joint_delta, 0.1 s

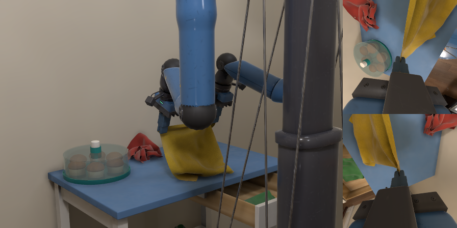R joints -15 -7 118 -5 -92 -79, 446 -139 1003, 34 0 -94, 94 6 34, 2. L joints -23 -8 119 -8 -92 -66, 431 100 1003, 35 0 -94, -94 -5 -35, 2. Torso joints 835. Base. Camera -984 1012 1401, 81 -55 -20, -56 -83 -3

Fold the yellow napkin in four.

R499501499495499501503 L502500501498499498501
